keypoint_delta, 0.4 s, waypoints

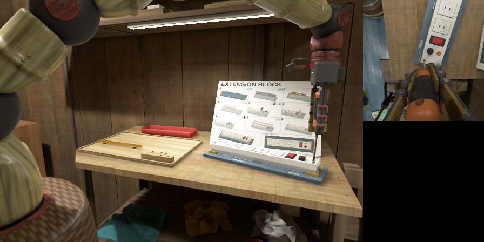R 381 171 670, 1 100 0, 36 0 93, 26. Base. Camera 1130, 0 21 98, 100 2 0

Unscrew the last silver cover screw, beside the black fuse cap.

R501501503529500528474500475
